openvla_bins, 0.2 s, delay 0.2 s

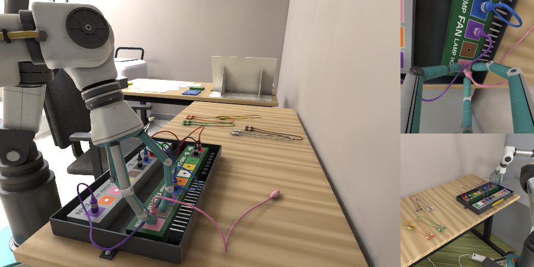R -86 141 426, 32 92 21, 82 -16 -55, 23, tips 0 -18 200, 16 9 199, -15 9 200. Base. Camera 346, 2 -93 -36

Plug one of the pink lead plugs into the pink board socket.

129 122 126 139 118 155 34 128 128 128 127 128 128 128 128 128 128 128 128
